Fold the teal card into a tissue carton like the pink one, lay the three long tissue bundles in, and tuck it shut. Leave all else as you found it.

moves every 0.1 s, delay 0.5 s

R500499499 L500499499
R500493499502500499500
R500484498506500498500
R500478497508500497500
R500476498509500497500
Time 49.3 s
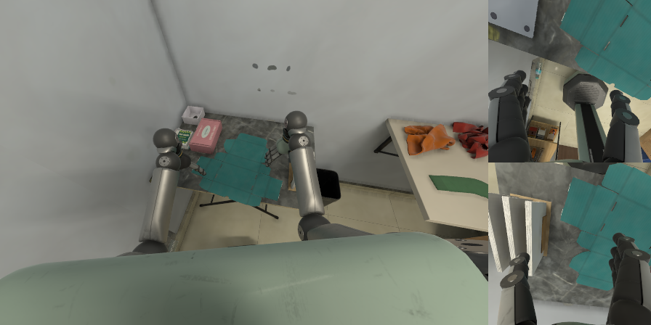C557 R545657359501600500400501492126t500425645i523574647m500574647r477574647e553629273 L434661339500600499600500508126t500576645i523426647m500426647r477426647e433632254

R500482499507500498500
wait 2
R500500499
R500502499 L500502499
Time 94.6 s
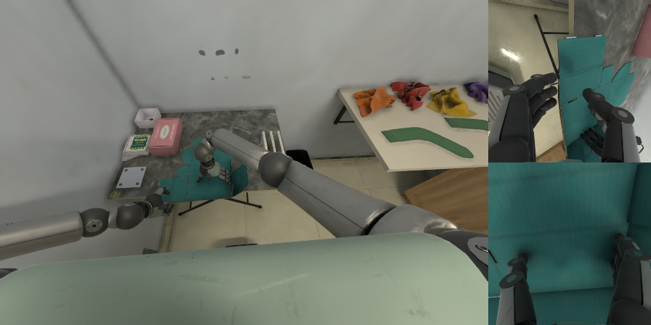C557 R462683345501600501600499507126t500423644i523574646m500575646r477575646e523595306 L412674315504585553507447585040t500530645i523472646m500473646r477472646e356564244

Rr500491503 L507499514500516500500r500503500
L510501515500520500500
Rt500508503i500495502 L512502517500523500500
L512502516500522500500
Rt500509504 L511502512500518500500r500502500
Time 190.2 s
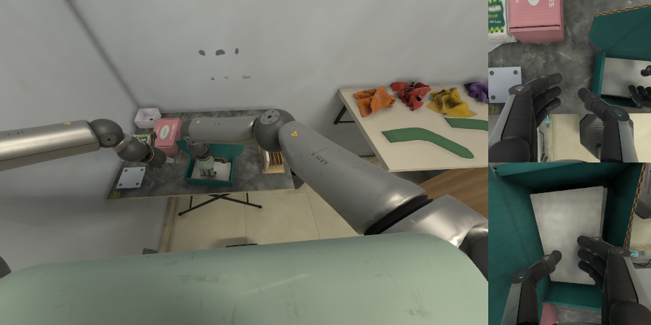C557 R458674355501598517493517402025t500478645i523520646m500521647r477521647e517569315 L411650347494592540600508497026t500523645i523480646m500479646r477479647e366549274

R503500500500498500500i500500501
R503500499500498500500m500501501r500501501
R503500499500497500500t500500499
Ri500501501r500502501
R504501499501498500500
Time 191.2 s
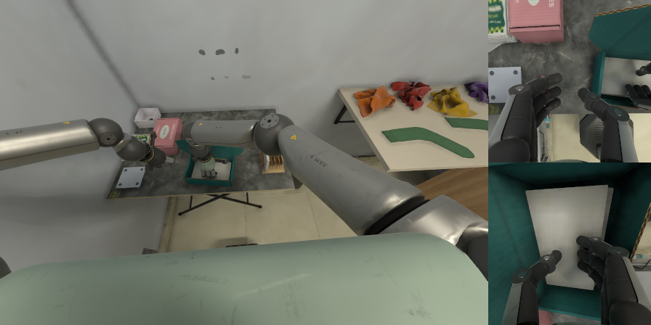C557 R459675355500599517498517401023t500478645i523519647m500519647r477519647e518570316 L411649347494592540600508497026t500523645i523480646m500479646r477479647e366548274

R501470496i500501500m500499500
R501466491500501501500m500499500r500500499
R499464482501503500500r500499499
R498465475502505500500e503477505
R497470474502505500500i500499500
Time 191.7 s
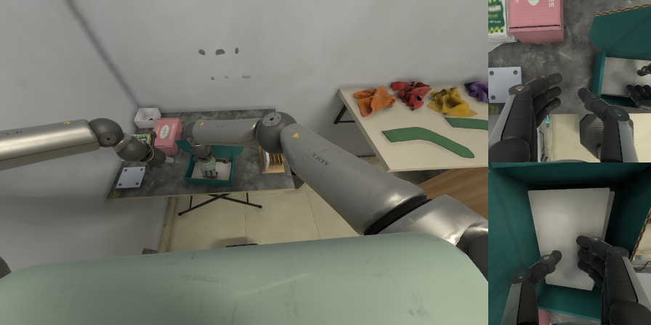C557 R459671355500598518501518402025t500478645i523520647m500521647r477521647e521567317 L411649347494592539600508497026t500523645i523480646m500479646r477479647e366548274

R499477478501504499500
R499487487
R500496496500501500500
hold
hold
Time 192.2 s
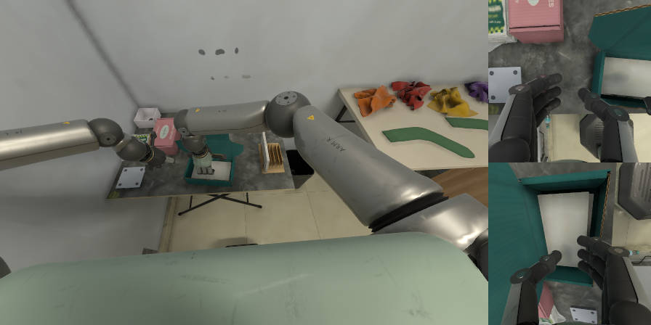C557 R458653346500598520495520402024t500478645i523521647m500520647r477520646e525556321 L411649347494592540600508497026t500523645i523480646m500479646r477479647e365548274

R513496500500494500500
R527494501501488500500
R544491504501481501500
R556489505501475501500
R563487506501472500500
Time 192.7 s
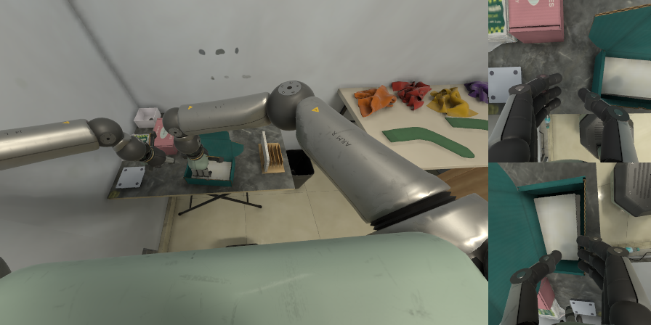C557 R457650343501598521493521402024t500478645i523520647m500520647r477520646e524555321 L411649347494592540600508497026t500523645i523480646m500479646r477479647e366548274

R563487506501472500500
R559488509501471500500e572484496
R554490514501471500500e564486491
R547494522500471500500e550488489
R540497528500471500500
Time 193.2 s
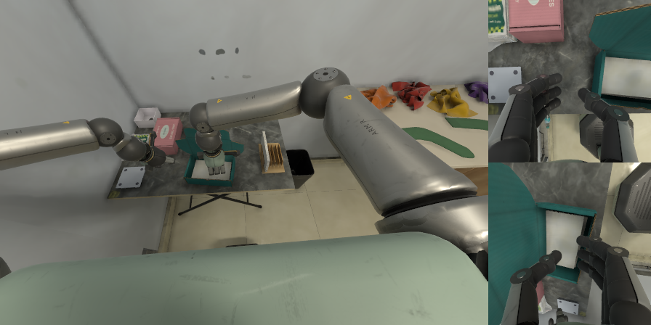C557 R477646345494597522524523406024t500478645i523520647m500520647r477520646e553548328 L411649347494592540600508497026t500523645i523480646m500479646r477479647e366548274

R535499533500471500500
R532499536500471500500
R532500536500470499500
R532500536500470499500
R531499535500471500500
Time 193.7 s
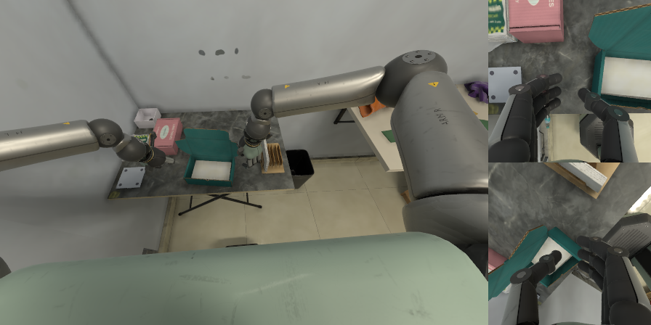C557 R505642354483597517569524431024t500478645i523520647m500520647r477520646e584541324 L410649347494592540600508497026t500523645i523480646m500479646r477479647e365548274

R529499533500473500500
R523500526501478500500
R516500518501484500500
R509499508
R503499502500497499500
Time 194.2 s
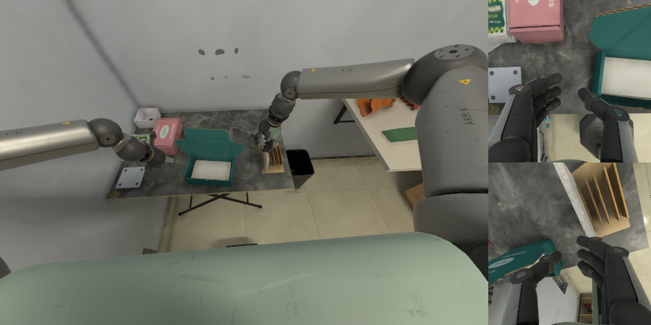C557 R522642373478597505595523477024t500478645i523520647m500520647r477520646e587539323 L411649347494592540600508497026t500523645i523480646m500479646r477479647e365548274

hold
R500499498
R500500498
R497506496
R492514494
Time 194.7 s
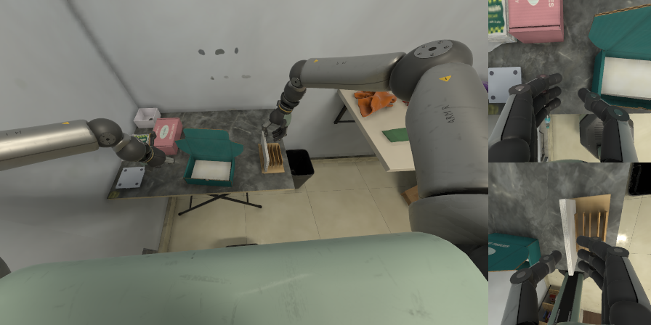C557 R531642383477597498597523505024t500478645i523520647m500520647r477520646e582539324 L411649347494592540600508497026t500523645i523480646m500479646r477479647e365548274

R490520492501500500500
R490521492
R494520495
R499519497
R501517499
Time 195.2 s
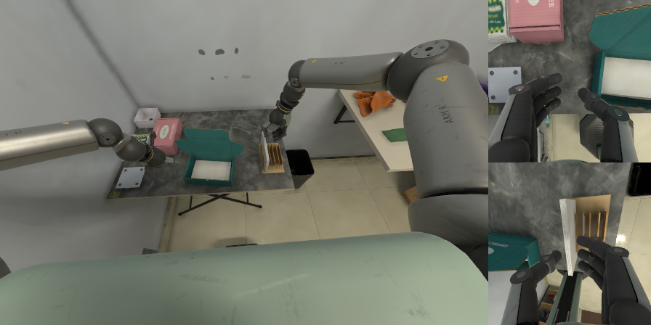C557 R530644383478597498597522506024t500478645i523520647m500520647r477520646e581540325 L410649347494592540600508497026t500523645i523480646m500479646r477479647e365548274

R501515499
R501509499
hold
hold
hold
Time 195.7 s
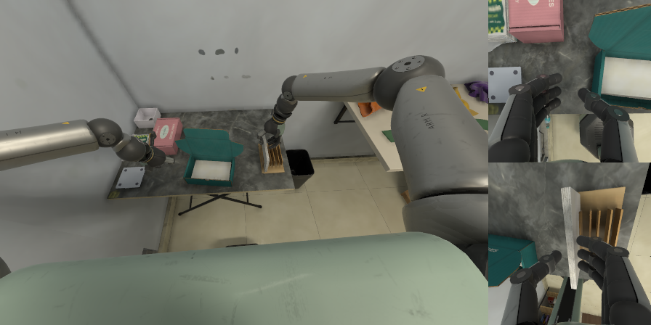C557 R526656381478598499597522506024t500478645i523520647m500520647r477520646e579547326 L411649347494592540600508497026t500523645i523480646m500479646r477479647e365548274

Rt500503500i500496500m500497500r500497500
Rt500504500i500494500m500495500r500496500
Rr500496500
Rt500504500i500494499m500495500r500496500
Rt500504500i500494499m500495500r500496500
Rt500504500i500494500m500495500r500496500
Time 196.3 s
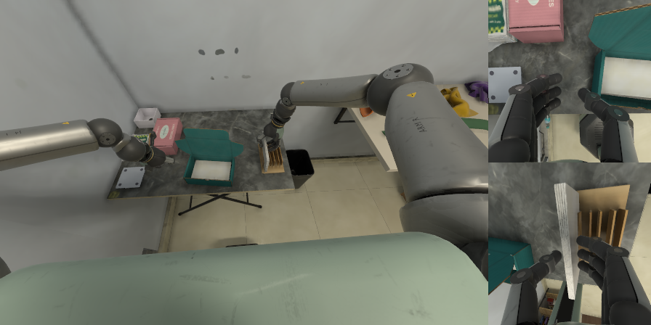C557 R527658381478598499597522506024t500478645i523519647m500520647r477520646e578549326 L411649347494592540600508497026t500523645i523480646m500479646r477479647e365548274

Rt500504500i500498500m500495500r500496500
Rt500499500i500501500m500495500r500496500
Rm500499500r500496501
Rm500500499r500495500
Rt500502500i500499500m500498500r500500499
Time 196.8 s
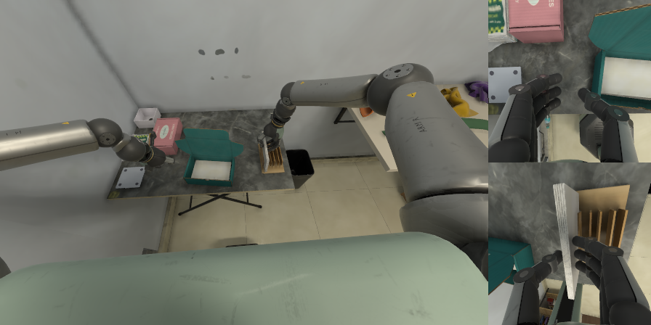C557 R527658381478598499597522506012t500483645i523512647m500513647r477514646e578549326 L411649347494592540600508497026t500523645i523480646m500479646r477479647e365548274

Rt500506498i500497499m500496499r500499499
Rt500509497i500495499m500495499r500498499
Rt500510496i500495498m500494497r500496498
Rt500509497
Rr500496498
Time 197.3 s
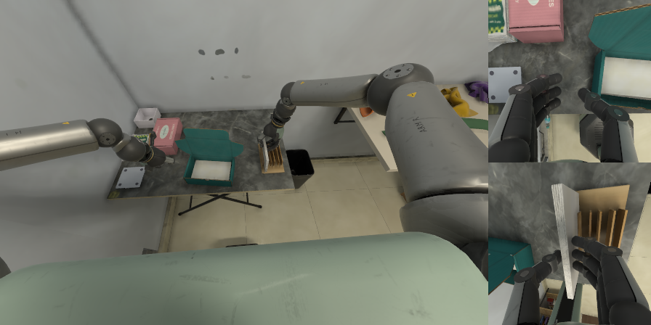C557 R527658381478598499597522506012t500482645i523512647m500511647r477510647e578549326 L411649347494592540600508497026t500523645i523480646m500479646r477479647e365548274

Rm500494498
hold
R500493499
R501482499
R501473499
R501468497
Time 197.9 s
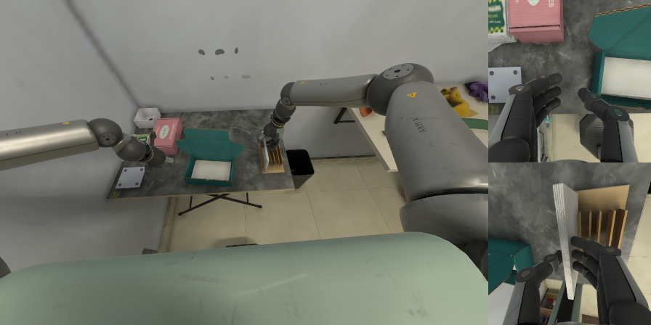C557 R527658381478598499597522506008t500484645i523510646m500510646r477510646e578549326 L411649347494592540600508497026t500523645i523480646m500479646r477479647e365548274

R500465492500501501500
R499462484
R498467478500504500500e516478492
R496478477500510501500e514486493
R493488477500516501500e517497493
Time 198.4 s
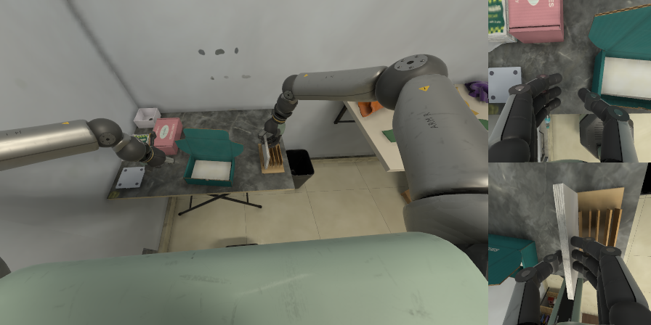C557 R526649380478598499597522506008t500484645i523510646m500510647r477510646e581542325 L411649347494592540600508497026t500523645i523480646m500479646r477479647e365548274

R490495475500521502500e516504494
R489498472500525502500
R487498470500528502500
R487498472500527502500
R488498478501524502500
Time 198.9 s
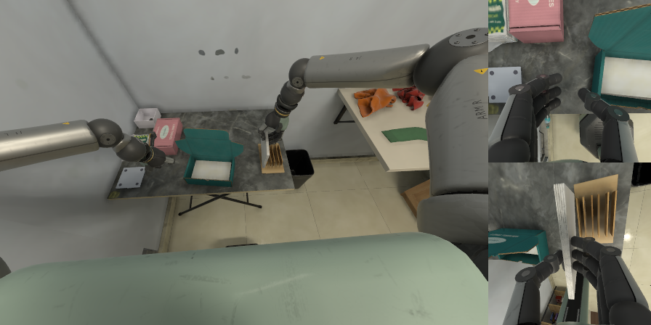C557 R524635370477597503597523492007t500485645i523510646m500510647r477510646e591534321 L410650347494592540600508497026t500523645i523480646m500479646r477479647e365549274

R489499484501521502500
R489499489501518502500
R488500492502518502500
R486500492503521502500e482501508
R483500492503525502500
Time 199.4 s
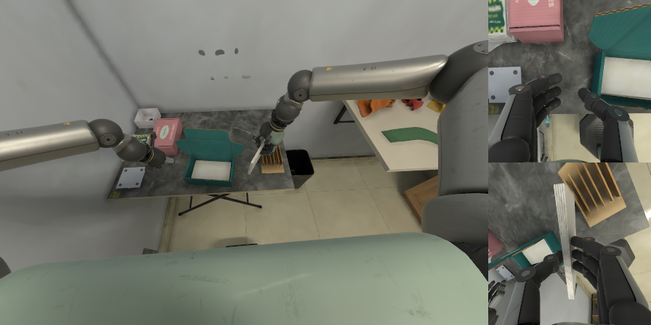C557 R517634357478596515582527449007t500485645i523510646m500510647r477510646e597537319 L410650347494592540600508497026t500523645i523480646m500479646r477479647e365549274

R481500492504528502500
R480500492504528502500
R481500493504525502500
R475501495504523502500
R461502497505523502500t500507498m500493497e433495509
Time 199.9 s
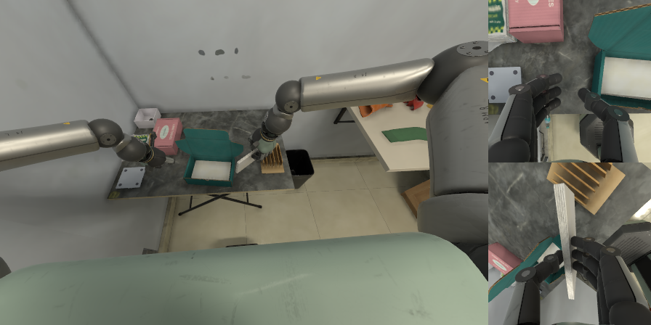C557 R509634353483594529551534421007t500485645i523510646m500510647r477510646e590538322 L410650347494592540600508497026t500523645i523480646m500479646r477479647e365548274

R448503499505520501500e416487503
R439503502505514500500e413488495
R438504504505509500500e423500489
R439504505505508501500
R449504503504506501500
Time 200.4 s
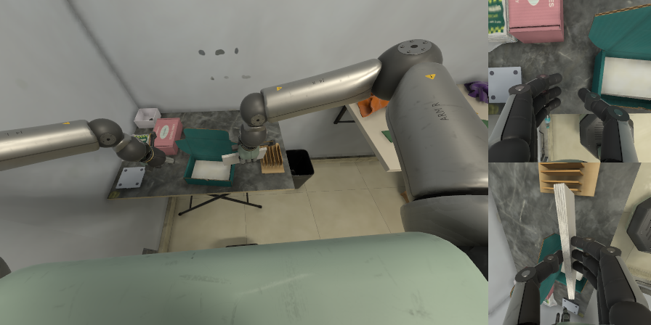C557 R496635350495591540514541410007t500485645i523510646m500510647r477510646e565538328 L410649347494592540600508497026t500523645i523480646m500479646r477479647e365548274

R460502502503504501500
R476501501502503500500
R491500500
hold
hold
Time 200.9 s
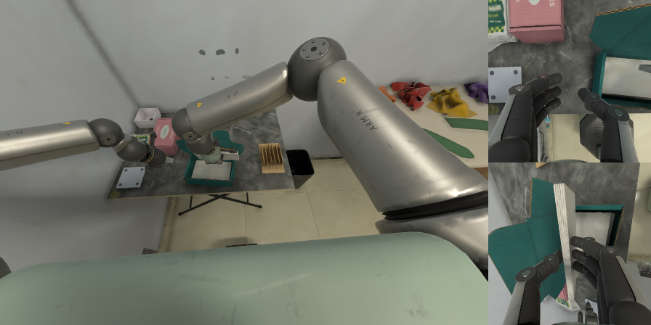C557 R465637353503588548496548412007t500485645i523510646m500510647r477510646e526539322 L411650347494592540600508497026t500523645i523480646m500479646r477479647e366548274

hold
R502510504501499501500
R502522510
R503528512
R503528512
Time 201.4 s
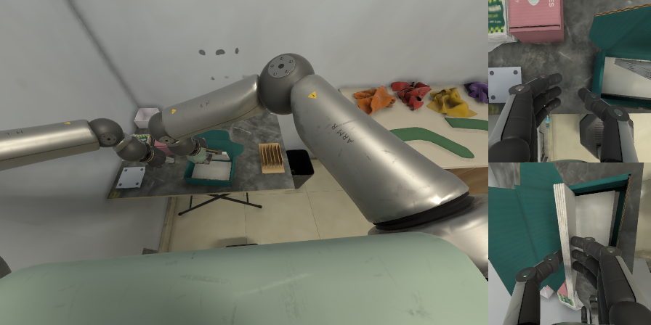C557 R458638354504587549494550413007t500485645i523510646m500510647r477510646e519541318 L411650347494592540600508497026t500523645i523480646m500479646r477479647e366548274

R502526509e501526500
R502520506e505526501
R503511503e503518500
hold
R501499499
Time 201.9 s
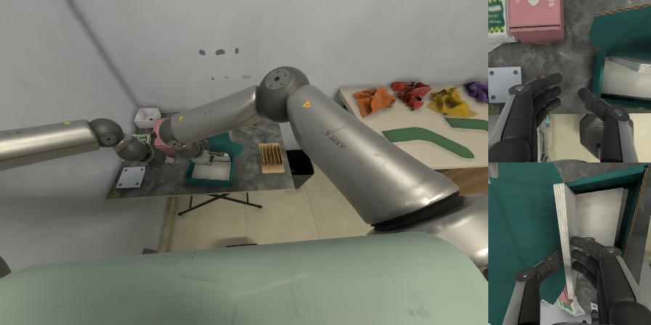C557 R458651359504587550494550414007t500485645i523510646m500510647r477510646e518549318 L411650347494592540600508497026t500523645i523480646m500479646r477479647e366548274

hold
Rt500505498i500497499m500494498r500498500
R501497500499500501500t500502499i500499500m500498499r500499500
R501496501498500501500t500499500i500501500m500501500r500501500
R501498499496500500500
R501502495494500500500t500499500i500501500m500501500r500501500
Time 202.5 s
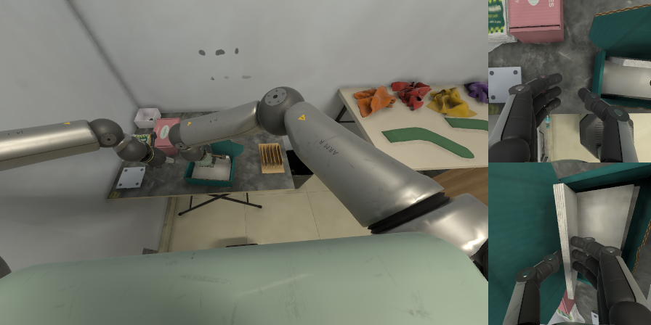C557 R459655361504587550494550414007t500485645i523510646m500510647r477510646e519556319 L411650347494592540600508497026t500523645i523480646m500479646r477479647e366548274

R500506493491500501500t500499500i500501500m500501500r500501500
R501508493489500501500t500497500i500503500m500503500r500503500
R501510493489500501500t500493500i500508500m500508500r500508500
R500510494489500501500t500491500i500511500m500512500r500511500
R500511495489500501500t500489500i500513500m500513500r500513500
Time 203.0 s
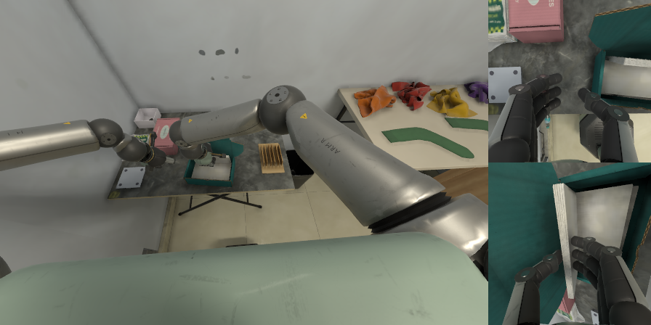C557 R458655361503589546494546411011t500483645i523511646m500511647r477511646e520556319 L411650347494592540600508497026t500523645i523480646m500479646r477479647e366548274

R501511495491500501500t500488500i500513500m500513500r500513500
R501511496493500501500t500492500
R501511496495500501500i500506500r500506500
R501506493
R501500490499500500500
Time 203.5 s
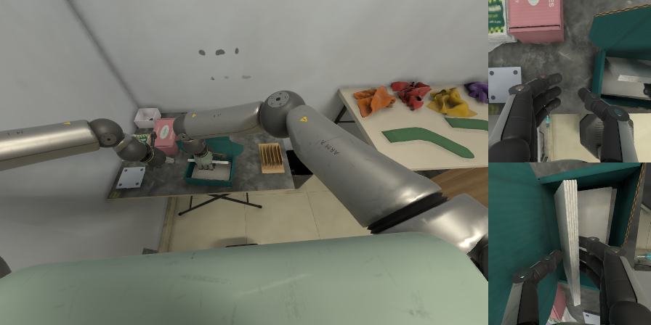C557 R458661357502596527493528404025t500477645i523519646m500520647r477519646e520560319 L411650347494592540600508497026t500523645i523480646m500479646r477479647e366548274

R501494490
R501490491
R501487490
R501485488
R501480489501500500500
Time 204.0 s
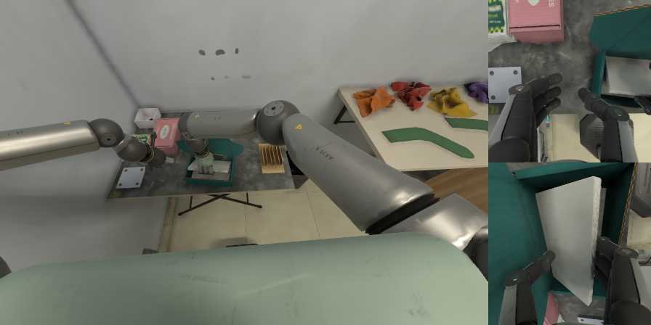C557 R458666354501598518493518402045t500467645i523531647m500530647r477531646e520563318 L411650347494592540600508497026t500523645i523480646m500479646r477479647e366548274

R500476492502500500500
R500474494502500500500
R501476494502500500500
R501484496
hold
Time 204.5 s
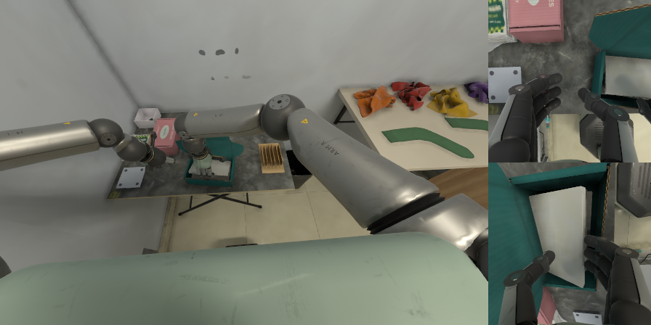C557 R458659349501598518493518402046t500467645i523531647m500530647r477531646e522559320 L411650347494592540600508497026t500523645i523480646m500479646r477479647e366548274

hold
hold
hold
R504489500502500500500t500502499i500498500m500497499r500499500 L500495501499496496500
R507478501504500500500t500506499i500495500m500494499r500495500 L498492504499492491500
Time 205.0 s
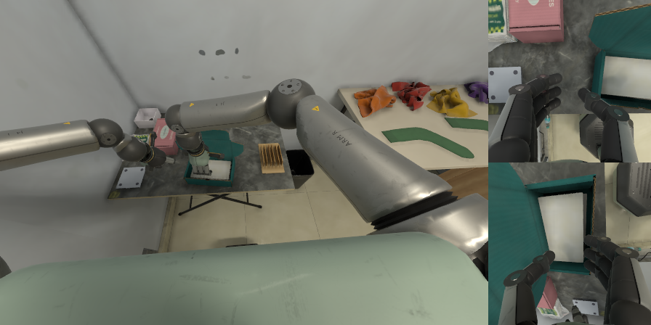C557 R458649347501598521493521402046t500467645i523531647m500530647r477531646e524554321 L411650347494592540600508497026t500523645i523480646m500479646r477479647e366549274

R510465503507500499500m500494500 L495488506498489487500
R512456504508500499500t500505500i500495500r500495500e502452499 L494487507498487484500
R513452509507500499500t500504500i500496500m500497500r500495500e503442496 L493485508498485482500
R514455514505500499500t500502500i500499500m500499500r500499500e506454495 L493486508497485482500
R512462523501500500500t500505499i500497499m500497499r500497499e508468496 L493486509497485483500
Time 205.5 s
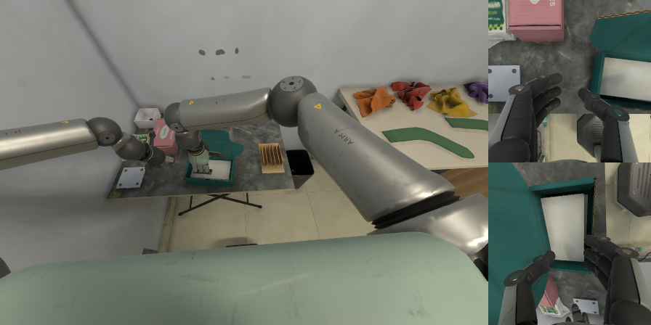C557 R459645347501597524493524403042t500469645i523529647m500528646r477530646e526551322 L410648348497592538600502502026t500523645i523480646m500479646r477479647e365548273

R510470532497500500500t500502500i500498500m500499500r500499500e505481497 L494486509497485483500
R508477536494500500500t500502500i500499500m500498500e500492498 L494486509498485482500
R505483531493500501500t500500501m500500501e495499498 L494487508498486482500
R503490520493500501500t500501500m500499500 L494488507497487484500
R503497509493500500500t500499500m500501500 L495488506497488486500
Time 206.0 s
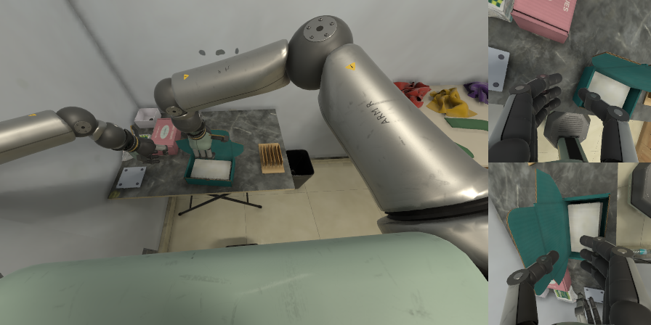C557 R465622355502594534494534406032t500474644i523524646m500524647r477524646e530527321 L407641353517592536591472530026t500523645i523480646m500479646r477479647e361548266

R503502505493500500500 L497491505497490488500
R502503504493500501500 L499494504497492491500
R501502502495500501500 L501497504496494493500
L502497504495495494500
L503498504494495495500
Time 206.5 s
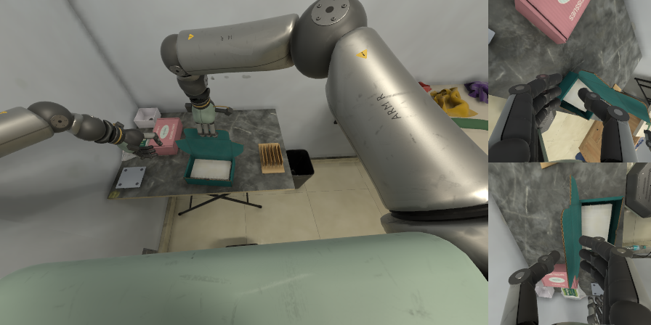C557 R467615369502598520493520402029t500476645i523523646m500523647r477523646e529525320 L403634358536585539565447555026t500523645i523480646m500479646r477479647e359549260

R502499498 L503499504493495495500
L504501505490494494500
L506502507487494493500
L507503508485493492500
L507503509483492491500
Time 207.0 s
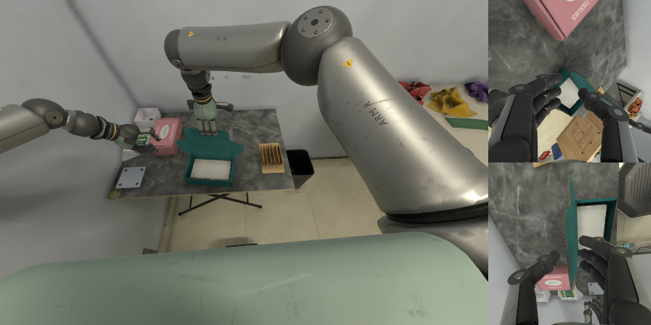C557 R467616369501599514493514401031t500475645i523523646m500523647r477523646e527527320 L404633360543583535552446566026t500523645i523480646m500479646r477479647e360549263

L507503509483492490500
L508503509483492491500
L507503509483492491500
L507504509483492491500
L507505508483492491500
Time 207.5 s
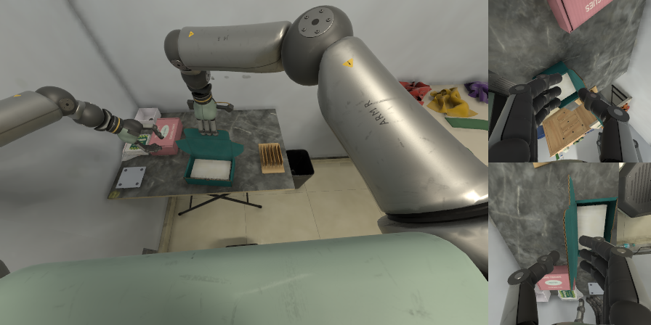C557 R467616369501599514493514401031t500475645i523523646m500523647r477523646e527527320 L406635364551584521536458583026t500523645i523480646m500479646r477479647e367550276

L508504507483492491500e548508542
L507502507486493492500e548511535
L505500506490495494500
L503499502494497497500
L502498498
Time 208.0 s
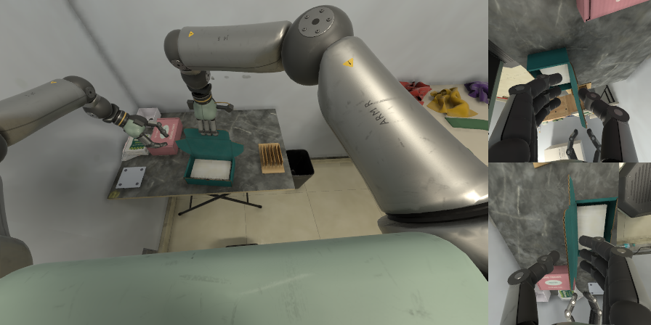C557 R467616369501599514493514401031t500475645i523523646m500523647r477523646e527527320 L410638369565576502514485598026t500523645i523480646m500479646r477479647e383553295

hold
hold
hold
hold
L502499497
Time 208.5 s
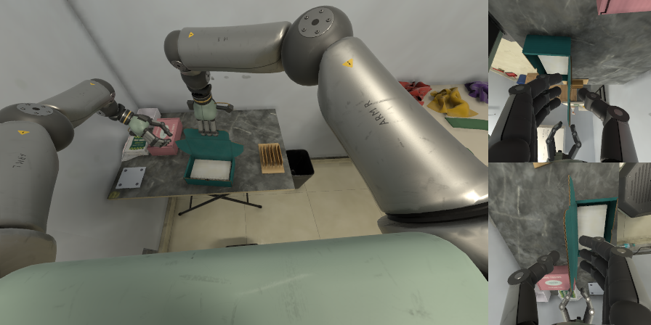C557 R467616369501599514493514401031t500475645i523523646m500523647r477523646e527527319 L411638372571571496507498600026t500523645i523480646m500479646r477479647e397557305

R503499498 L503499496
hold
hold
hold
R501508499t500502500i500498500m500497500r500498500 L509505497t500498500i500501500m500502500r500503500
R500516498t500504500i500496500m500495500r500496500 L515511496t500495500i500504500m500505500r500505500
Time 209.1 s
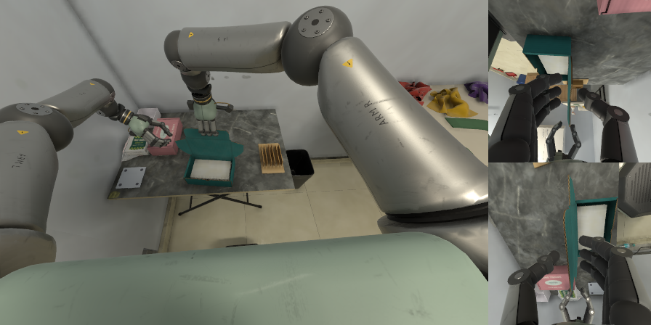C557 R467616369501599514493514401031t500475645i523523646m500523647r477523646e527527319 L412639372571571497507498600026t500523645i523480646m500479646r477479647e397557305

R500518497m500495500r500496500 L518515496r500505500
R500516498t500504500i500496500m500495500r500496500 L519515496501500500500t500495500i500504500m500505500r500505500
R501510498t500504500i500496500m500495500r500496500 L519515496t500495500i500504500m500505500r500505500e507514501
Rt500504500i500496500m500495500r500496500 L517513496t500495500i500504500m500505500r500505500
Rt500504500i500496500m500495500r500496500 L511507497t500495500i500504500m500505500r500506500
